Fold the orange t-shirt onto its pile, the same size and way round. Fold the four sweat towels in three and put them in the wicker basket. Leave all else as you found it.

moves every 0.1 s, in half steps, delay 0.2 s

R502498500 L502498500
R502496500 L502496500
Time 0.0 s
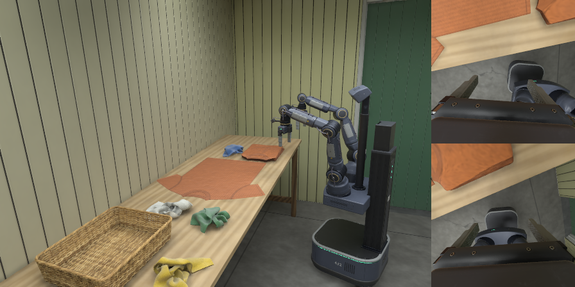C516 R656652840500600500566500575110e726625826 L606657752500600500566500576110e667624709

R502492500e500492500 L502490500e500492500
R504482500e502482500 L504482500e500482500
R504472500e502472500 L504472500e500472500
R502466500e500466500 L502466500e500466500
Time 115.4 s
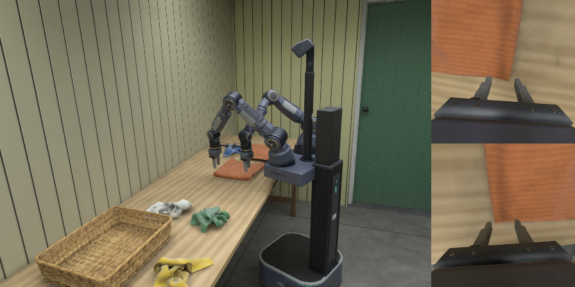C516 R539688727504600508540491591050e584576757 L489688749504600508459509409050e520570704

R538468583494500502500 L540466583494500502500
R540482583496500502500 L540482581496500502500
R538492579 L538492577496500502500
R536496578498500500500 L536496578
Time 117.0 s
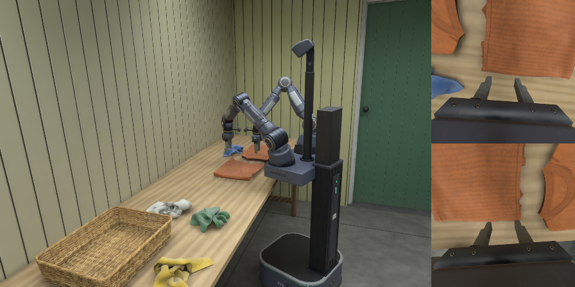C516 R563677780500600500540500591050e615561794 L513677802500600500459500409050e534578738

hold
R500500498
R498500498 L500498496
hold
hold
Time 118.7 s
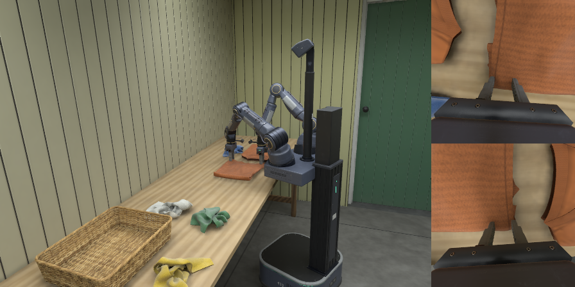C516 R572702786501600500540500592036e602571796 L518702811500600499459499409038e534595750

hold
hold
hold
hold
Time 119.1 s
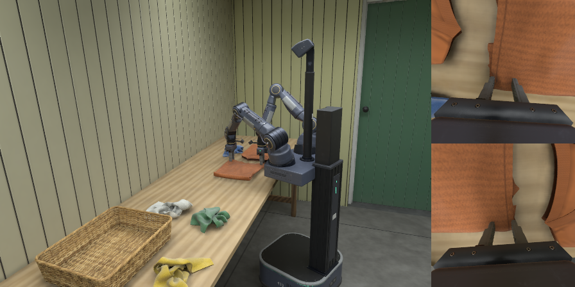C516 R572702786500600500540500592036e601572796 L518702811500600500459500409035e534595750

hold
L502500498
hold
R502502500 L502504498
R502504500 L502504498
L502504498
R500504498 L502504500
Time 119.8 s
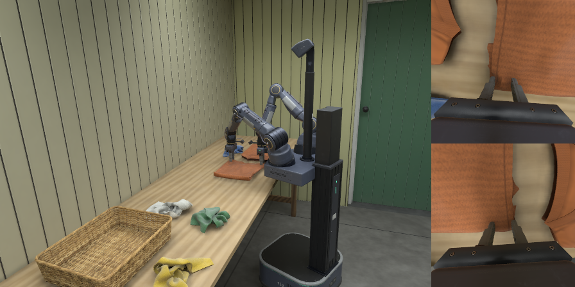C516 R572703786500600500540500592036e601572796 L518703811500600500459500409035e534596750

L502504500
R502504498 L500504498
R502504498 L500504498
R502504498 L502506498
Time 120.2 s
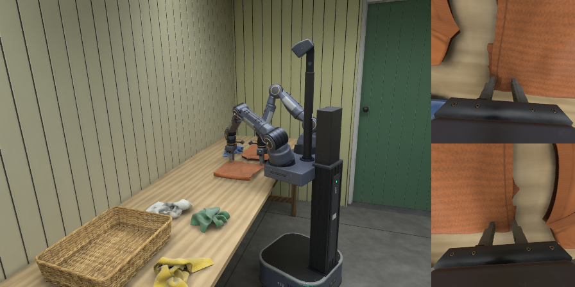C516 R572704786500600500540500592036e600573796 L518704811500600500459500409035e534596751

L502504500
R502502500 L502504498
R502504500 L500504498
R502504498
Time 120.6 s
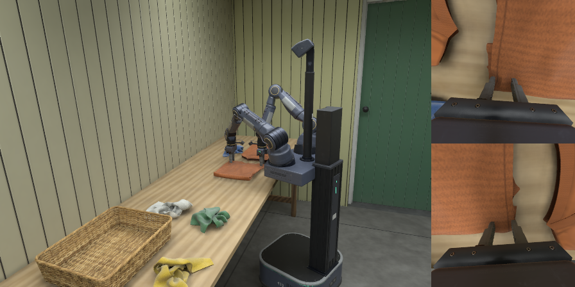C516 R572704786500600500540500592036e600573796 L518705811500600500459500409035e534597751

R500504498
R500504498 L502500500
R500504498500500500492 L502502500500500500493
R500502496 L502502496
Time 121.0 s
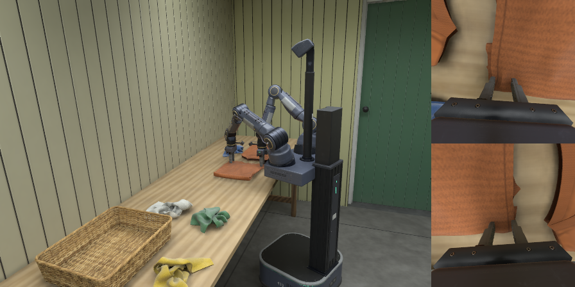C516 R572706786500600500540500592036e599574796 L518705811500600500459500409035e534598751

R500502494500500500490 L499502492500500500490
R499504492500500500492 L497502490
R499502492500500500490 L497502490500500500490
R499502492 L497502490
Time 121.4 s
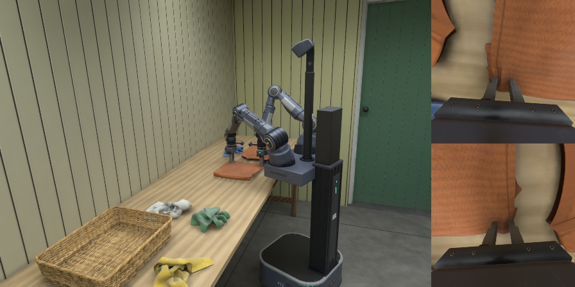C516 R571706785500600500540500592022e598574795 L518706810500600500459500409026e534598751

R497502490500500500492 L497502490500500500492
R497502488500500500492 L497502486500500500492
R495502486 L495504484
hold
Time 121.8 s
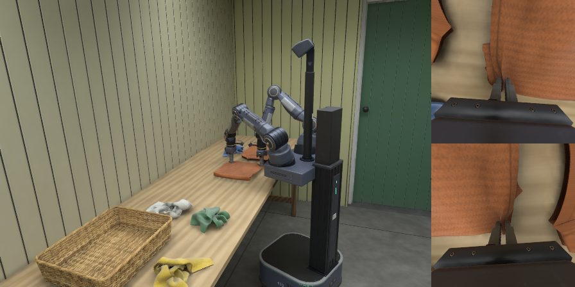C516 R571706784500600500540500592009e597575794 L517706809500600500459500409007e533597750

R500502494
hold
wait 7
R499486492 L497488490
R495468486 L495470482
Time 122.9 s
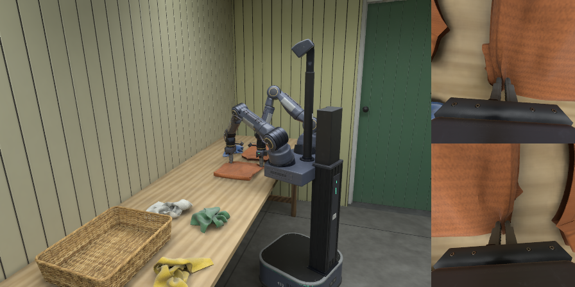C516 R570706782500600500540500591009e596575793 L517706808500600501459500409007e532596749

R490446477500500500495 L490446473
R488432471 L488430467498500500495
R485428465 L483426461500500500500
R483430461502500500500 L483430457
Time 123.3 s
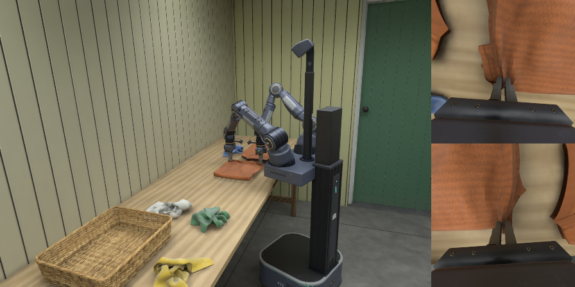C516 R569699779500600500540500591007e600571792 L515699804500600500459500409007e532591746

R481434457504500500500 L481436455504500498500
R479436455504500498500 L481436453504500498500
R476438450504500498500 L476436448504500498500
R474440448504500498500 L476438446504500498500
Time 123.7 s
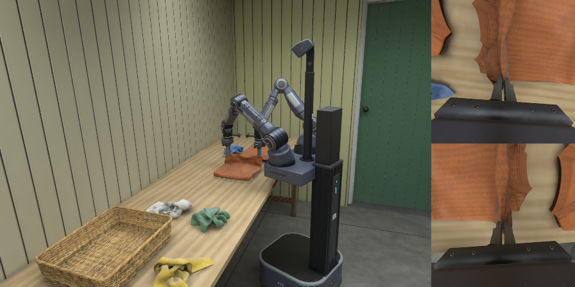C516 R565684771500600502540498591005e607563788 L511685795501600502459502409005e530580736

R474442442504500498500 L473442440
R471444440504500498500 L473446438504500498500
R471448436504500500500 L471448434504500498500
R471454436504500500500 L469452434504500498500
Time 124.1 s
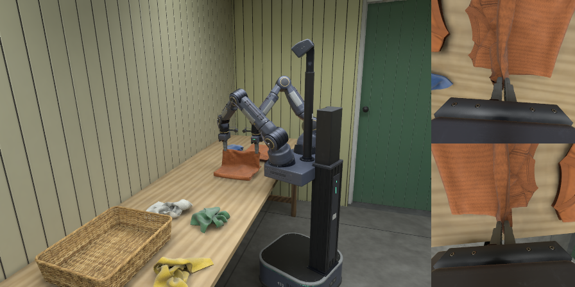C516 R559672760502600504540495591005e609559781 L505672784502600504459505409005e529570723

R474464446504500498500 L476462446
R481474459 L483474459502500500500
R490488477502500500500 L490486477
hold
